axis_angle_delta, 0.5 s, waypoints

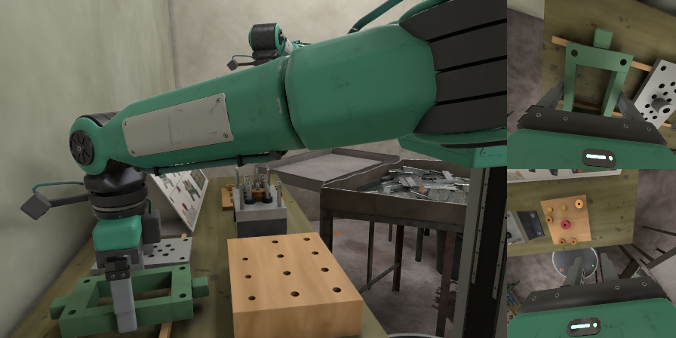R 420 -289 1048, 1 1 -100, 0 -100 -1, 36. L 718 223 871, 0 -1 -100, 4 -100 1, 99. Camera 617 655 1141, -15 -96 -24, -99 17 -4

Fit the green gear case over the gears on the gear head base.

right position: 0.1 0.0 0.0; rotation: -0.52 0.85 0.00 0.8
left position: -0.1 -0.1 1.6; rotation: -0.07 0.72 -0.69 0.8; gripper: 8.2
